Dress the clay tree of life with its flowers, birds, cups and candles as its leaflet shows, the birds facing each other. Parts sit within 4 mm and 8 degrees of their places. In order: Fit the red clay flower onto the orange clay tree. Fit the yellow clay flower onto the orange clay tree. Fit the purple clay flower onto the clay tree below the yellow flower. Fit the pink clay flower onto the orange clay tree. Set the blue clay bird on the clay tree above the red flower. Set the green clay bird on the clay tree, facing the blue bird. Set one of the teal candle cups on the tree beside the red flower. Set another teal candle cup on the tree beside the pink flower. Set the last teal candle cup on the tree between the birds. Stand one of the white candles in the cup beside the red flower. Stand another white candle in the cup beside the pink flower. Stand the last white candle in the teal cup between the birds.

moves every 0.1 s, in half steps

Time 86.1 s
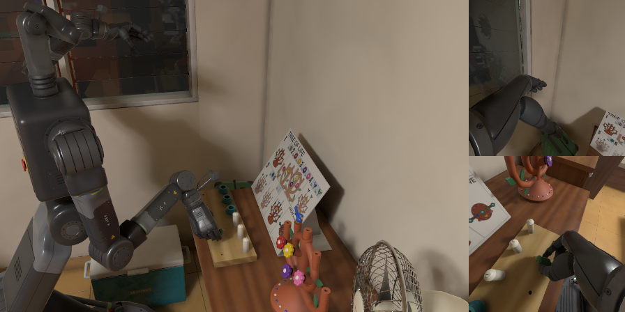C530 R486730523534589531532520407007t515529625i516559627m506544567r490540559l479540554e413703474 L417600634576565499471531409096t515512623i521394624m504394625r487393622l472396602e315622638

R503444495e519498507
R508434482501496501500m500500497r500501498l500501498e526498496
R518422460501488501500e534498475
R528420441500476500500
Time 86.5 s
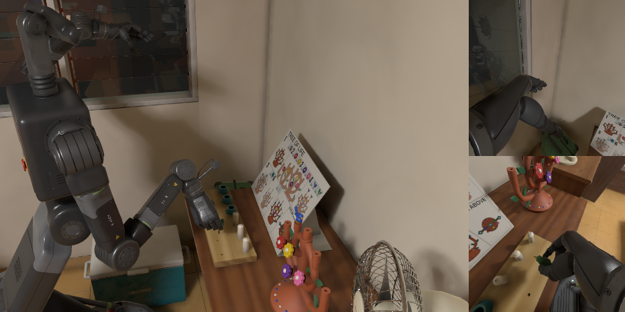C530 R488717520532589533534521409007t515529625i516559626m506544564r490541557l478541551e418703473 L417600635576565499471531409096t515512623i521394624m504394625r487393622l472396602e314622638

R537422427499468501500m500501499r500501499
R540432425499462501500
R541440429500460500500
R542448436500460500500r500502499e540482427
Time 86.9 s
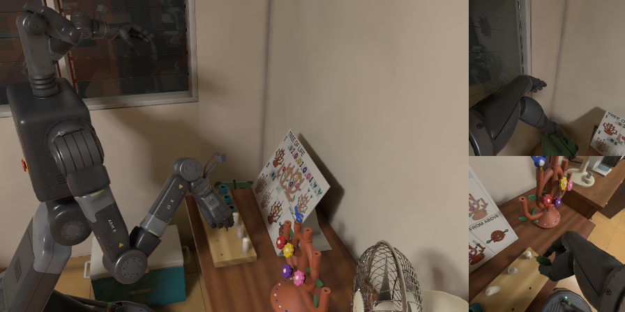C530 R495702504522589540558521422008t515529625i516559626m507545563r490542556l478541551e426701460 L417600634576565499471531410096t515512623i521394624m504394625r487393622l472396602e315622638

R542450439500460500500
R545454442500460500500
R543456443500460500500
R545458445500462500500
